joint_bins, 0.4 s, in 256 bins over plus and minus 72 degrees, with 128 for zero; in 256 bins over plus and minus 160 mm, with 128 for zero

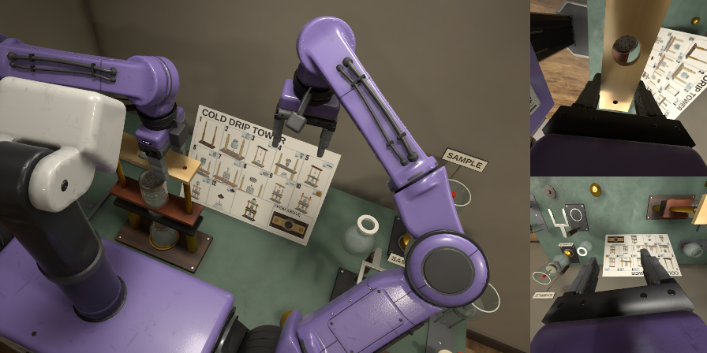R joints 140 39 77 92 1 -137 96, 432 -158 1203, 0 0 -100, -18 98 0, 74. L joints 140 40 72 118 -18 -100 12, 362 82 1089, 0 -8 -100, 100 0 0, 57. Torso joints 698. Base. Camera -60 -224 1729, 59 14 -79, 37 -92 11

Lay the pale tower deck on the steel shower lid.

128 128 128 128 128 128 128 200 126 128 127 129 125 130 127 126 128 128 128 128
